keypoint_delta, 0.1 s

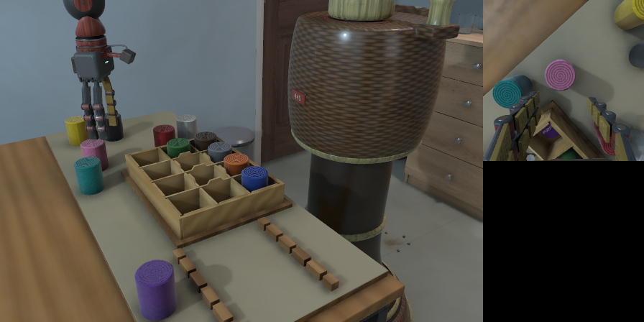R -325 366 912, 1 100 0, 10 0 99, 74. Base. Camera 1257, 0 45 89, 100 0 0

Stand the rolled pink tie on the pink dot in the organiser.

R469505502497500499497500499 B500500500
